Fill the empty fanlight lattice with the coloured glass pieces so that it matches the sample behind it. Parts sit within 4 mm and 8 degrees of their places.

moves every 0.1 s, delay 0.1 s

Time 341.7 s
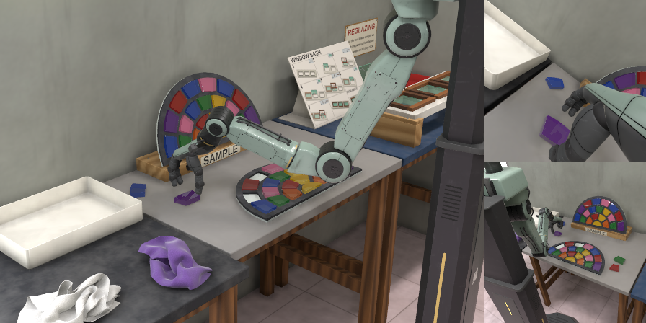C523 R459721725500600500428500569076t519509648i531603650m508603650r487548580e565688692

hold
R500502500t500502500i500498500m500499500
R500511500t500506500i500494500m500495500
R500521500t500509500i500491500m500492500
R501520500t500511500i500489500m500490500
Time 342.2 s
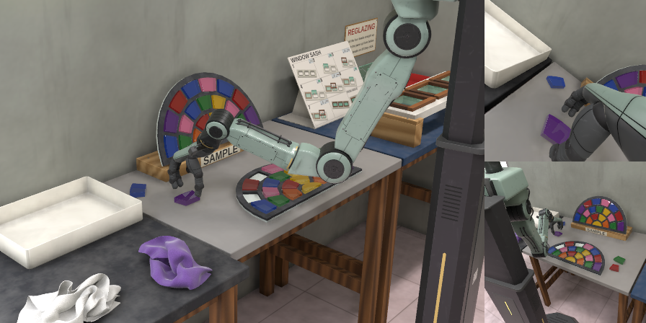C523 R458726725500600500427500569066t520514648i531598650m508599650r487548580e566689692

R500512500t500511500i500489500m500489500
R500505500t500510500i500489500m500489500
Rt500509500i500496500m500496500
Rt500497500i500501500
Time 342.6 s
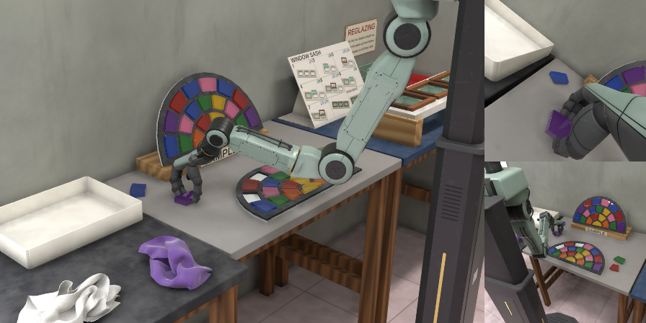C523 R458729725500600500427500569045t520524649i531587650m508588650r487548580e567689692

Rt500502499i499498499m500499499r500500499
Rt501507499i499495499m500495499r500500497
R500498500t501513498i499493499m500493498r500500496
R500494500m500494499
R500486500t501513498i499492499m500493499r500500497
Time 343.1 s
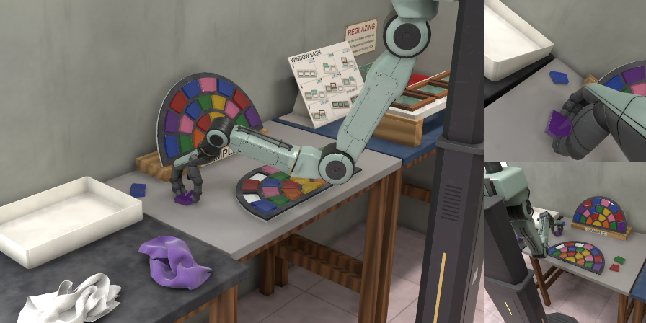C523 R459729725500600500427500569043t520524648i531587650m508587649r487548576e567689692

R500478500r500500497
R504474500500498500500r500500497
R511474500500494500500t500514498r500501497
R523478501500487500500m500494498r500501497
